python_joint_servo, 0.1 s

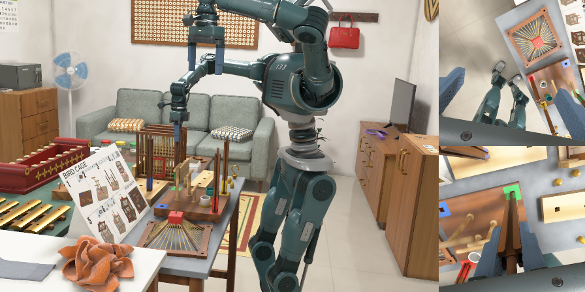R joints 97 44 -112 102 -89 72 -100, 460 -200 266, 1 0 -100, -39 -92 -1, 20. L joints 147 45 -130 79 -55 102 -127, 460 330 597, 0 0 -100, 48 -88 0, 110. Torso joints 490. Base. Camera 714 1606 689, -23 -94 -24, -97 22 5
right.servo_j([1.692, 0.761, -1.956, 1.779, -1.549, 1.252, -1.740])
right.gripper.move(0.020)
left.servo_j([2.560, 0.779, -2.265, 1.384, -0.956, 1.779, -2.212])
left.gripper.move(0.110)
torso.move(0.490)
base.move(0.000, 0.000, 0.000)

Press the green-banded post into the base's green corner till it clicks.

right.servo_j([1.690, 0.761, -1.956, 1.778, -1.551, 1.251, -1.740])
right.gripper.move(0.000)
